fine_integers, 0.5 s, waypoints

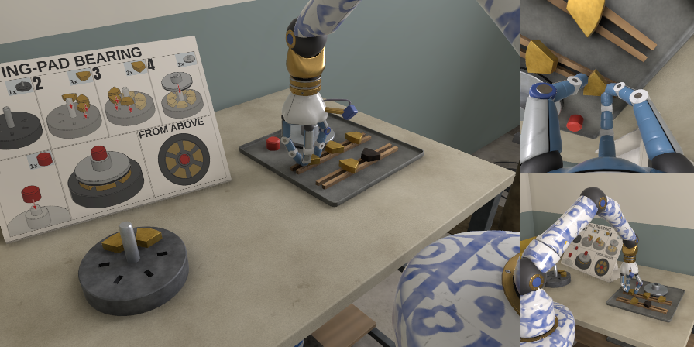R 588 -97 31, -1 1 -100, 0 100 1, 18, tips 0 -40 146, 6 2 146, -5 2 147. Base. Camera 27 452 479, 67 -52 -53, -62 -78 -3
58768,-9679,3051,51,-31337,-81,1806,0,-3965,14641,555,190,14607,-521,199,14654,0,0,0

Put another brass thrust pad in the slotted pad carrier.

58759,-9638,4287,50,-31340,-77,2279,0,-2474,14220,-1357,-773,13305,1501,-831,13237,20,15,3
